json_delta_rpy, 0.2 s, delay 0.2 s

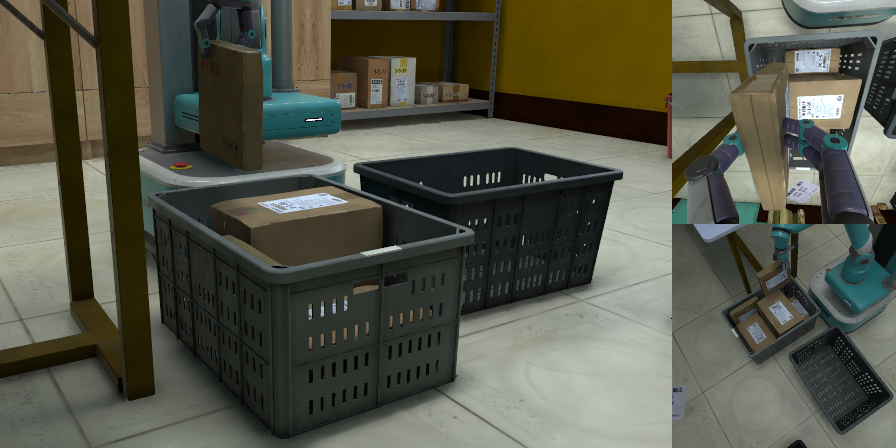R 402 -188 502, 0 -7 -100, 0 100 -7, 30, tips 0 -41 121, 10 4 119, -10 4 119. Camera 1524 -701 557, -81 52 -28, 54 84 1

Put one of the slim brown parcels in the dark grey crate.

{"arm": {"position": {"x": 3.4, "y": 48.2, "z": -1.7}, "rotation": {"roll": 0.1, "pitch": -0.2, "yaw": -0.2}, "grip": 0.14}}
